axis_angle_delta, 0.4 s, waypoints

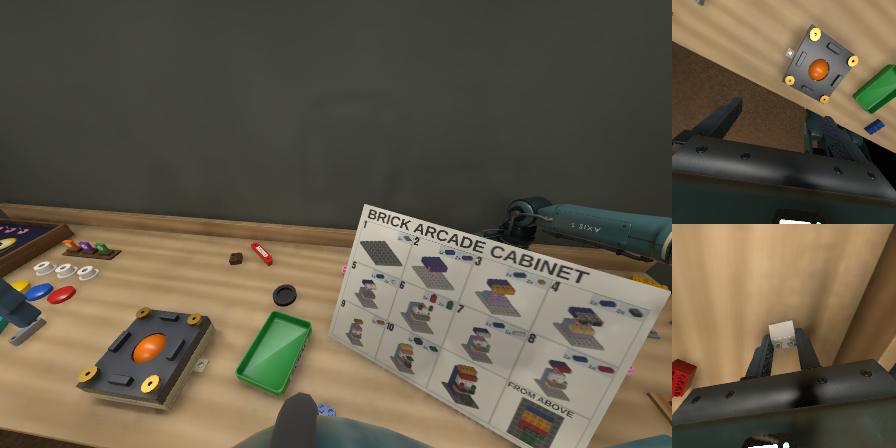R 470 -486 870, 0 1 -100, 99 10 0, 30. L 321 399 1102, 1 -1 -100, 0 -100 1, 110. Base. Camera 116 -12 1353, 80 -11 -59, -14 -99 0

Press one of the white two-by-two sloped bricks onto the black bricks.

right position: -0.8 -1.4 6.5; rotation: -0.01 -0.01 1.00 24.2; gripper: 2.0
base: 0.0 0.0 0.0
